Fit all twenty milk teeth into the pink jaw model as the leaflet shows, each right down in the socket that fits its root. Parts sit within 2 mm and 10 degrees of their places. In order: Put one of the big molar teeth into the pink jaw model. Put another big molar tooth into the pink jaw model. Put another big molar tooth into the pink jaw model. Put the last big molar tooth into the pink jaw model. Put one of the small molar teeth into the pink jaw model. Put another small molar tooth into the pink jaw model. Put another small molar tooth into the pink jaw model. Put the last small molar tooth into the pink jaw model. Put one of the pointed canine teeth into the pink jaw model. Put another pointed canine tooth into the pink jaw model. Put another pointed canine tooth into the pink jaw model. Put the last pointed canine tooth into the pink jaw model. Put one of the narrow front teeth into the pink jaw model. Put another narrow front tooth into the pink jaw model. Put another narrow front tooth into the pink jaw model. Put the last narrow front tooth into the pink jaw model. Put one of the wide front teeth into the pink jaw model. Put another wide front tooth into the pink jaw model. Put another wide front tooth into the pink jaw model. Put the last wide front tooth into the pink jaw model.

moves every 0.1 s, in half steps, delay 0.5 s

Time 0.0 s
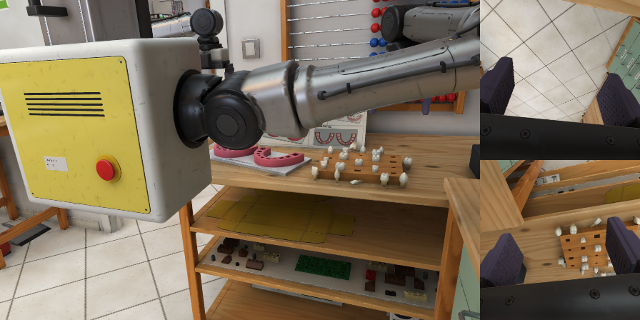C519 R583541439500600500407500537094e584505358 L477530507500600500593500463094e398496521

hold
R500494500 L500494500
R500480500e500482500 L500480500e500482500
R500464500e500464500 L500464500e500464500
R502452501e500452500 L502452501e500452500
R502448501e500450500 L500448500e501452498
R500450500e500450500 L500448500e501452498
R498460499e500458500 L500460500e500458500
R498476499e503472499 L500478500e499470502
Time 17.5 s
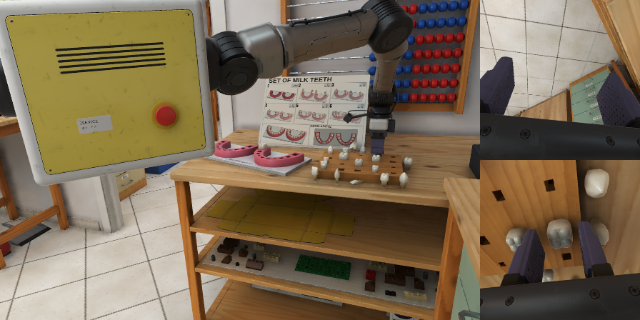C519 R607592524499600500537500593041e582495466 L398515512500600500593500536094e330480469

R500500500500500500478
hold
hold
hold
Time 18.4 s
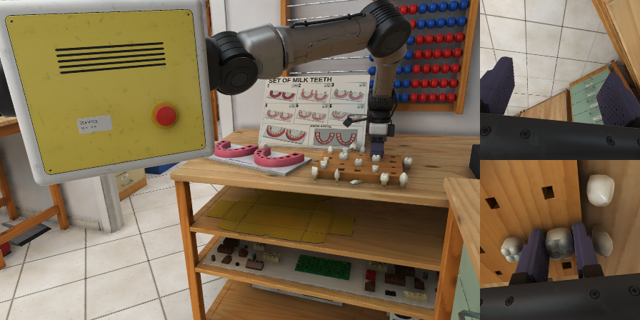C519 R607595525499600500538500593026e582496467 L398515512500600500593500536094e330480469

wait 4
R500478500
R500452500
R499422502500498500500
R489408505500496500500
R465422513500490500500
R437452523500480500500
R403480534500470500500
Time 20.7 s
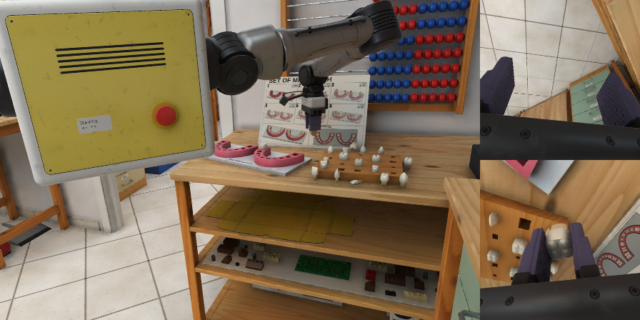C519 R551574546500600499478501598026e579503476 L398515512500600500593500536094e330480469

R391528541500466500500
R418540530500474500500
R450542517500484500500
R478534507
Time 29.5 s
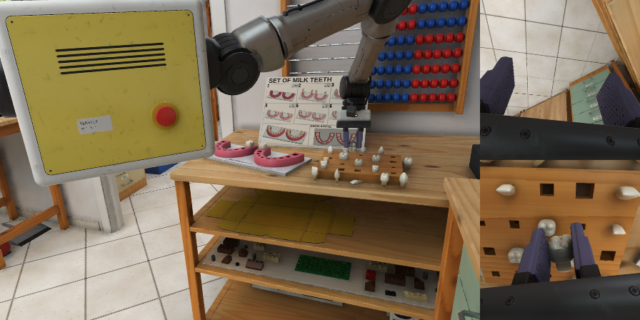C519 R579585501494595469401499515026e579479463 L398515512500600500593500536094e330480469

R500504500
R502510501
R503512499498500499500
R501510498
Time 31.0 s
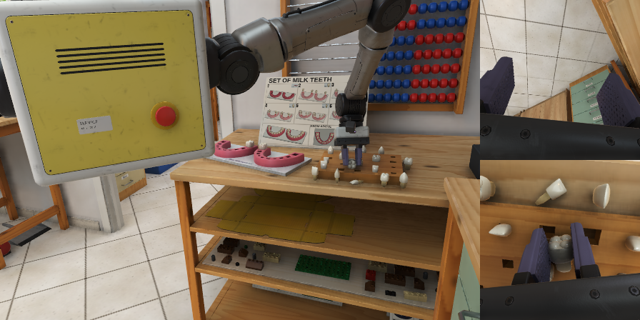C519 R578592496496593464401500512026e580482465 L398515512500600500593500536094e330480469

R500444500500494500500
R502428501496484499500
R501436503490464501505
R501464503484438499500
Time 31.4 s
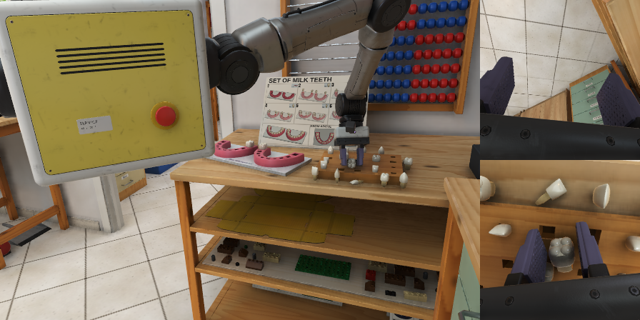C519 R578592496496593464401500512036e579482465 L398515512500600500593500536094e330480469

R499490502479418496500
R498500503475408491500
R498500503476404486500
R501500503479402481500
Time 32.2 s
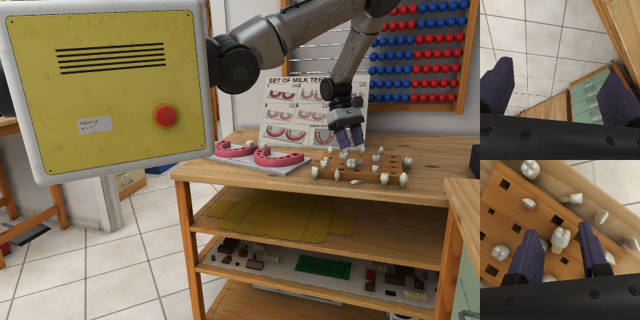C519 R578577497528585456415500447041e576475467 L398515512500600500593500536094e330480469

R501500506502404472500
R501500506507410476500
R501498506510412478500
R499500504513414480500
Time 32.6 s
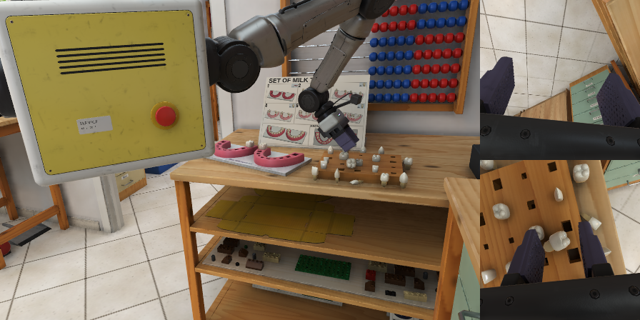C519 R578577497565573480470500404041e574474472 L398515512500600500593500536094e330480469

R499502504515416481500
R498506506517416485500
R500508507519416486500
R498514503518420490500
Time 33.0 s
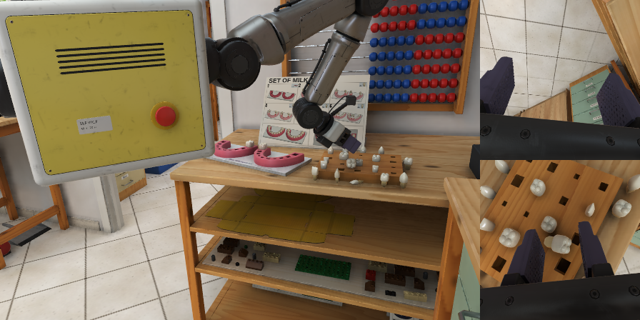C519 R578577498574560530537500407041e573474476 L398515512500600500593500536094e330480469

R497518501518432495500
R497518501514450497500
R499514502508472498500
R499508502503488499500
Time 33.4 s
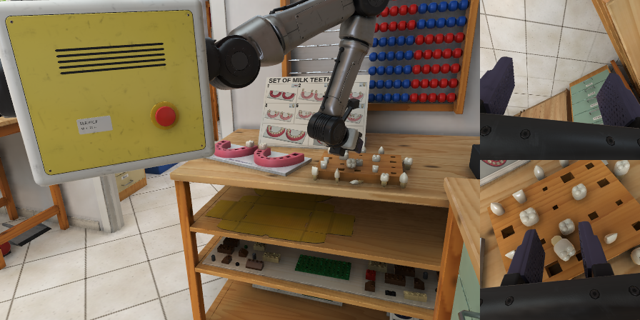C519 R578578499549546574583500445041e574479478 L398515512500600500593500536094e330480469

hold
hold
hold
R501504506482502502500
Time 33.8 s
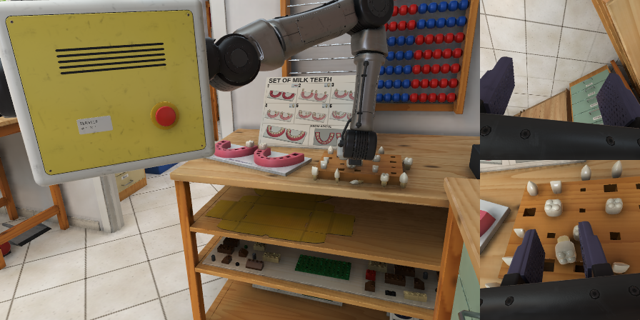C519 R578581499514535593599500485041e576487478 L398515512500600500593500536094e330480469

R502510508466502504500
R502518508470502502500
R501526503484502502500
R501532498
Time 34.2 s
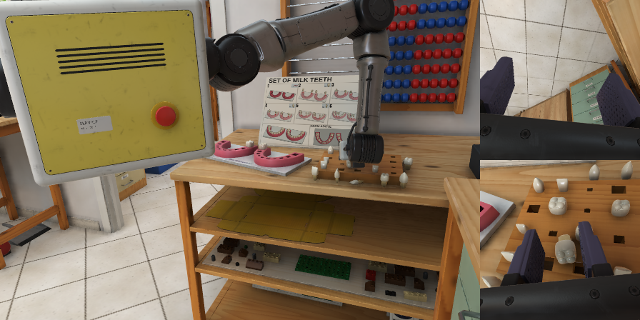C519 R578582499511534593599500488041e576487478 L398515512500600500593500536094e330480469

R501530498
R499522502
R499512502500500500478
R500506500
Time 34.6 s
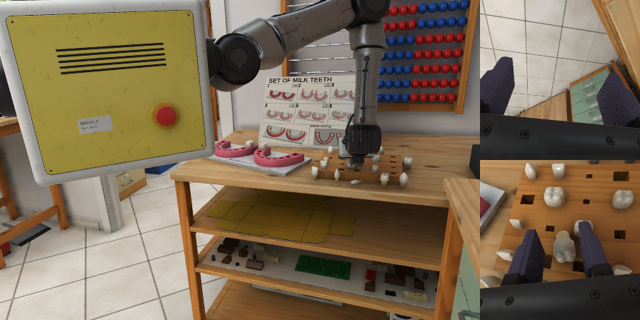C519 R578585501512551585599500487041e574482480 L398515513500600500593500536094e330480469

hold
R500502500
hold
hold
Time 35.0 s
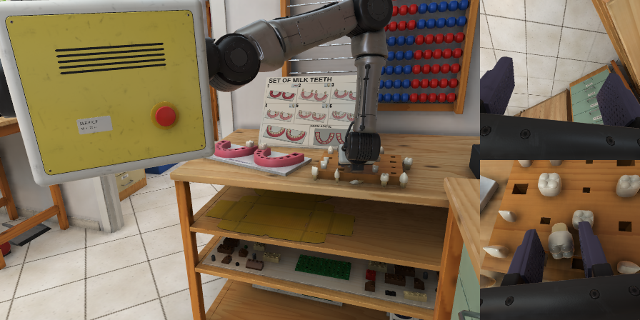C519 R578590501512551585599500486041e576487479 L398515512500600500593500536094e330480469

hold
hold
R500500500500500500492
hold
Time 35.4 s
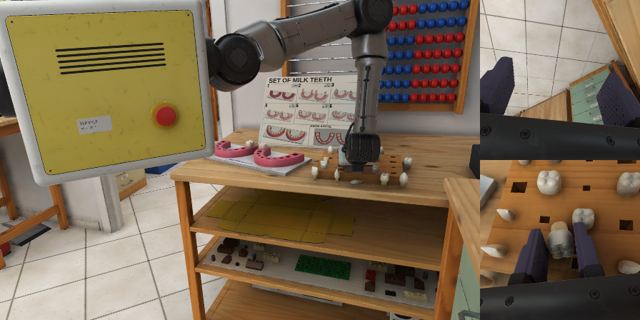C519 R578591501512551585599500486026e576487479 L398515512500600500593500536094e330480469

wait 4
R500478500498502499500
R496456502497508501500
R492448509492526502500
R486456514486544503500
R479474517481558507500
R475490520481566511500
R475500520480570513500e476476522
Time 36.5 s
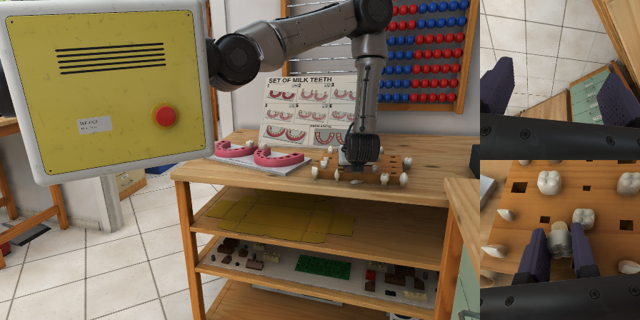C519 R578588501513552585599500485026e574482479 L398515512500600500593500536094e330480469

R476500518480572516500e472480527
R473500518482574517500e477482523
R473500518484576521500e477486521
R473500518487580523500e480488520
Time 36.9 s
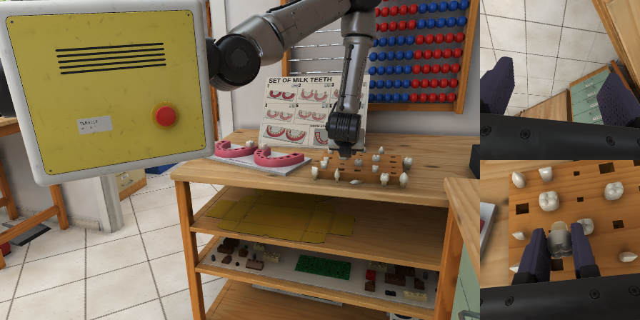C519 R575580504537561570589500454026e569471480 L398515512500600500593500536094e330480469

R471500522491584528500
R467500524495590530500
R467500524499594531500
R466500523503596531500
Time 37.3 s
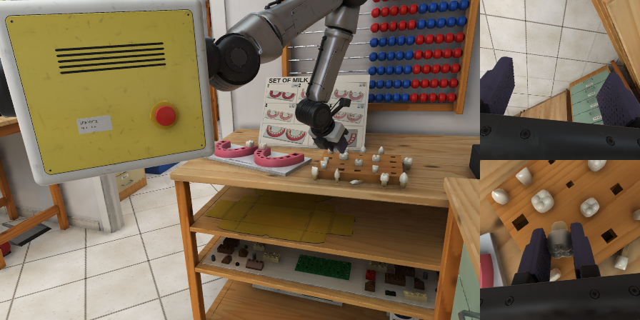C519 R569580508557574536554500416026e564468485 L398515512500600500593500536094e330480469

R466500523511594531500
R466500523515594529500
R467502524518594527500
R466502526523594523500
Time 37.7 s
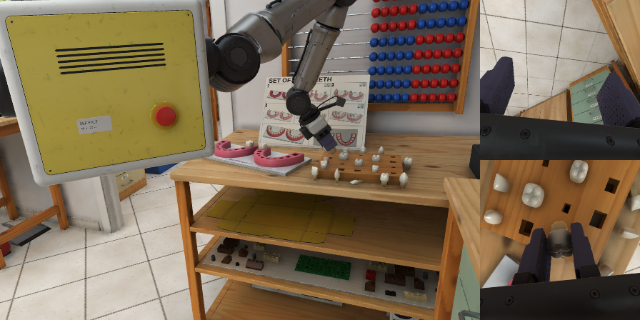C519 R563580513551586498495500400026e562467487 L398515512500600500593500536094e330480469

R466500526528594516500
R467500524528592512500e499488490
R467500524529590507500
R470500523528584502500
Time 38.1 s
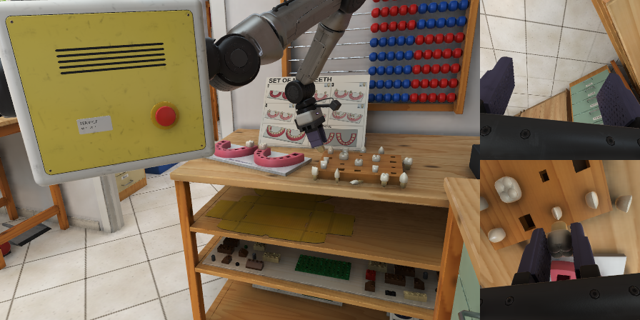C519 R556580518523595479433500426026e568472483 L398515512500600500593500536094e330480469

R471500522527578499500
R473504518524570497500
R477506516520564494500e491504518
R477508516517562492500e525540495
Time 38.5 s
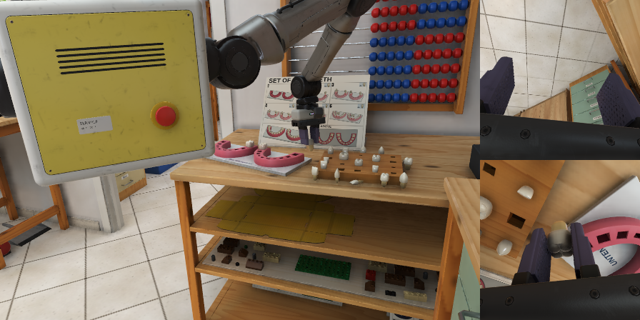C519 R549580524501600492401500485026e569471480 L398515512500600500593500536094e330480469

R479512517518560490500e537560491
R483514515517554489500
R489512509510534492500
R495508504502516497500
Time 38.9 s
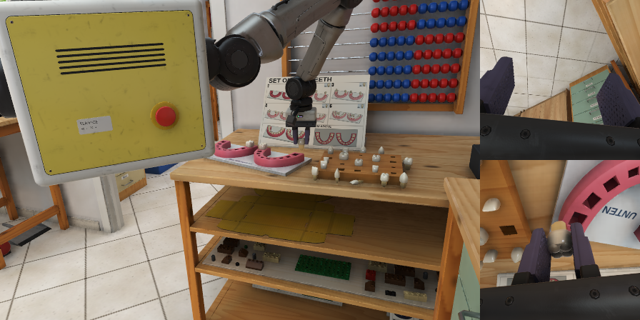C519 R544581528503600509407500538026e565468485 L398515512500600500593500536094e330480469

hold
R502500501500502500500
hold
hold
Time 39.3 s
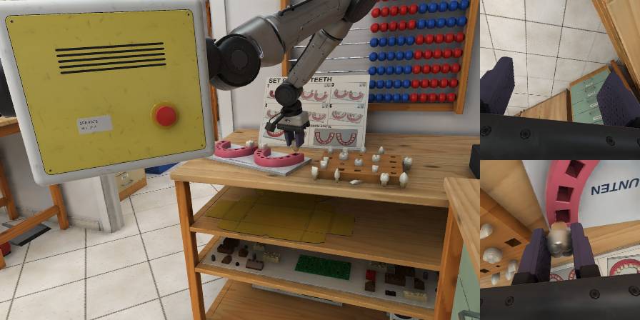C519 R540584531515597517429499571026e570479484 L398515512500600500593500536094e330480469

R500510500
R501518498499498502500
R501524498
R501524498
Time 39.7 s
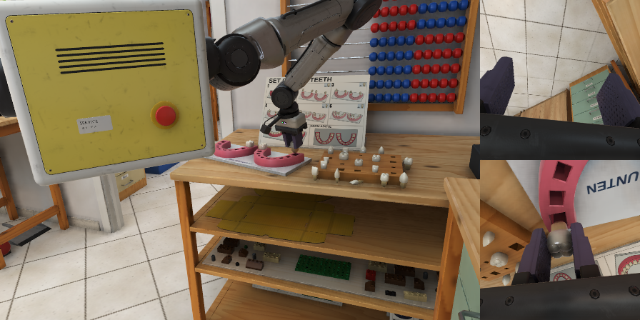C519 R540584532517597517432499573026e571480484 L398515512500600500593500536094e330480469

R500522500
R500518500
R500510500
hold
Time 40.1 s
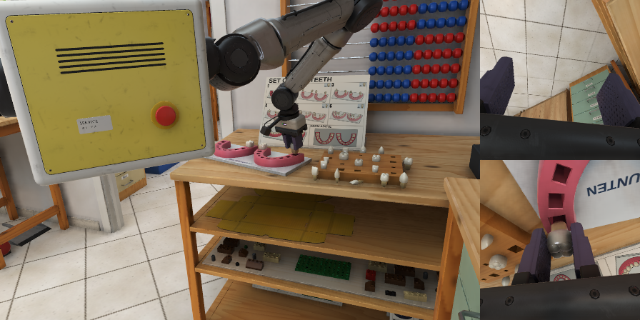C519 R540587532516597516432499573026e572483484 L398515512500600500593500536094e330480469

hold
R500500500500500500510
hold
hold
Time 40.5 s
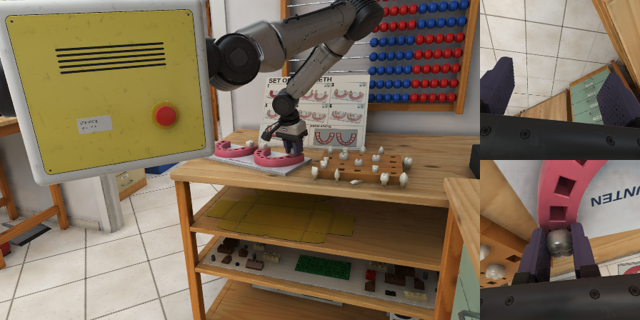C519 R540591532516597516431499573026e573487484 L398515512500600500593500536094e330480469

hold
hold
hold
R500490500
R500468500
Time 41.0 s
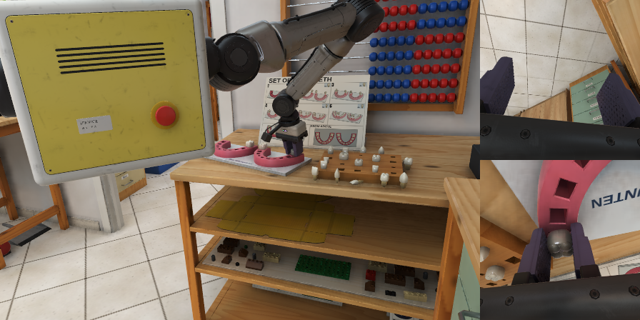C519 R540591532516597516431499573033e573487484 L398515512500600500593500536094e330480469

R502458501500498500500
R504462501500496500500
R511476498497484501505
R523488494496464502500e482454495
R534498492495448504500e477450499
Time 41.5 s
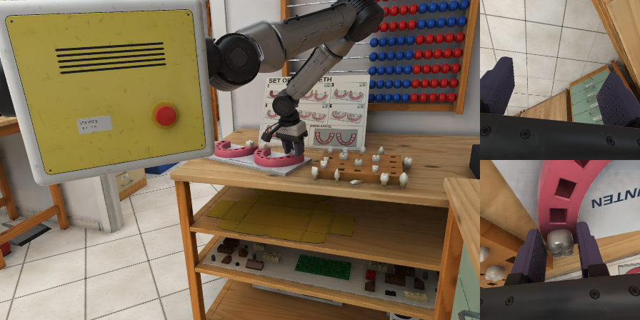C519 R540589532516597516431499573036e572484484 L398515512500600500593500536094e330480469

R543500490493440503500e472450506
R543500490493438503500e468454512
R542500491493438503500e475466510
R542500491494440501500e503490485
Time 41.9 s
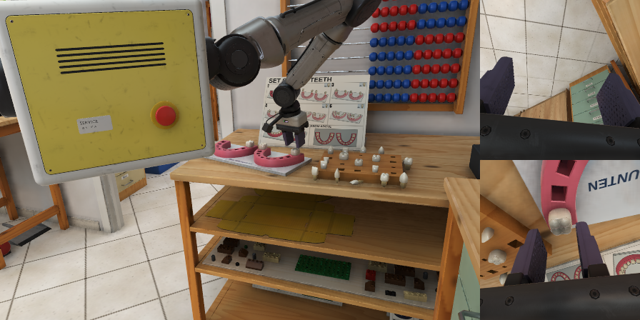C519 R541583531514598517426500567036e569474483 L398515512500600500593500536094e330480469

R542498491493440500500e541522453
R541500489493438500500e553536442
R544502488491432499500
R550504490492426497500
